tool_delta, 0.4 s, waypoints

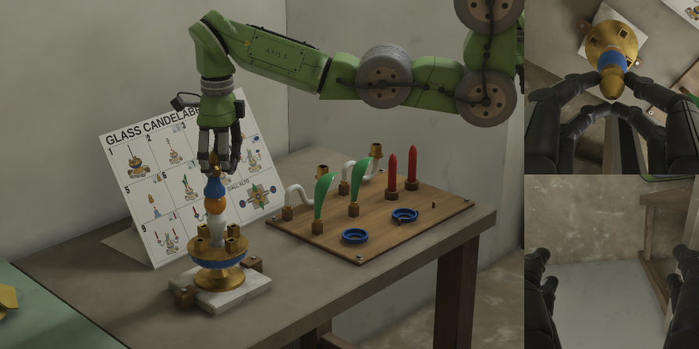R 603 717 2070, 0 100 0, -77 0 -64, 126, tips 18 -74 147, 18 74 147, -18 74 147, -18 -74 147. L -96 645 1512, 0 100 0, 28 0 96, 22, tips 19 19 146, 18 -19 146, -18 -6 143, -18 7 143. Base. Camera 1692, -1 40 92, 100 3 0

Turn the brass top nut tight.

R500500500500500499500i500500500m500500500 L508485500500500606485t500490496i500515495m500503498r500497499 B500500500
